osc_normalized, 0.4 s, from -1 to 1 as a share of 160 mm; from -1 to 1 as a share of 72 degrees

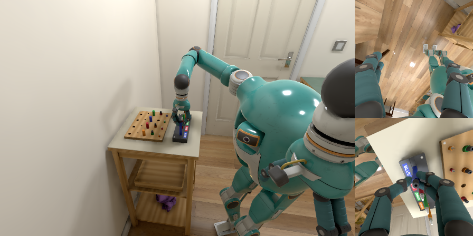R 339 -273 958, 0 -1 -100, 77 -64 1, 6, tips 0 -11 145, 12 13 146, -12 11 146. L 318 371 1203, 0 0 -100, 0 -100 0, 126, tips 0 75 145, 12 -74 147, -12 -74 147. Base. Camera 562 499 1525, -21 -81 -55, -97 26 -1

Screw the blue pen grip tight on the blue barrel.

[0.017, 0.012, -0.004, 0.000, -0.001, -0.663, 1.00, 0.000, 0.000, 0.000, 0.000, 0.000, 0.000, 0.000, 0.000, 0.000, 0.000, 0.000, 0.000, 0.000, 0.000, 0.000, -1.00, 0.000, 0.000, 0.000, 0.000, 0.000, 0.000, 0.000, 0.000, 0.000, 0.000, 0.000, 0.000]
